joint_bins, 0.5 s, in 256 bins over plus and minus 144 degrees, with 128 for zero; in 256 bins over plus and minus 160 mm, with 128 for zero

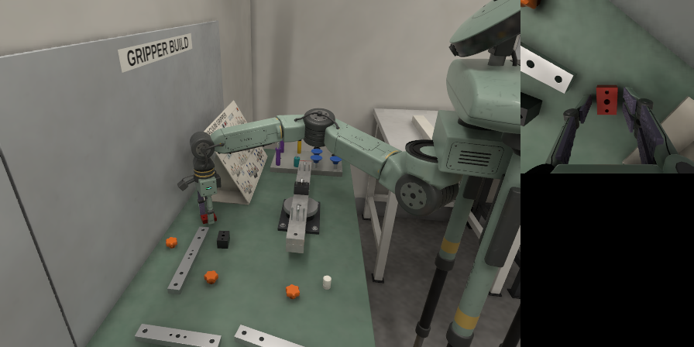R joints 35 102 -100 73 -75 84 -7, 847 7 22, 0 0 -100, 68 -73 0, 52. Torso joints 610. Base. Camera 355 824 644, 31 -84 -45, -94 -35 -1

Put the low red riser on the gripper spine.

128 128 128 128 128 128 128 42 128 128 128 128
